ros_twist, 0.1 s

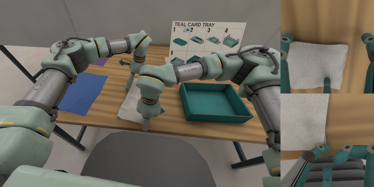R 345 16 825, 0 0 -100, -56 -83 0, 11, tips 0 -3 149, 16 9 108, -17 10 109. L 585 108 824, 1 11 -99, 86 50 6, 142, tips 0 82 146, 71 -41 147, -71 -41 147. Base. Head 9 49. Camera 102 12 1278, 65 10 -75, 15 -99 0

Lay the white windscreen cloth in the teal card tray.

right_twist: {linear: {x: 0.019, y: -0.021, z: 0.059}, angular: {x: 0.01, y: 0.01, z: -0.09}}
right_gripper: {position: 0.009}
right_thumb: {thumb_x: 0.000, thumb_y: 0.000, thumb_z: 0.000}
right_index: {index_x: 0.000, index_y: 0.000, index_z: 0.000}
right_middle: {middle_x: 0.000, middle_y: 0.000, middle_z: 0.000}
left_twist: {linear: {x: 0.000, y: 0.000, z: 0.000}, angular: {x: 0.00, y: 0.00, z: 0.00}}
left_gripper: {position: 0.142}
left_thumb: {thumb_x: 0.000, thumb_y: 0.000, thumb_z: 0.000}
left_index: {index_x: 0.000, index_y: 0.000, index_z: 0.000}
left_middle: {middle_x: 0.000, middle_y: 0.000, middle_z: 0.000}
cmd_vel: {linear: {x: 0.000, y: 0.000}, angular: {z: 0.00}}
head: {pan: 0.00, tilt: 0.00}
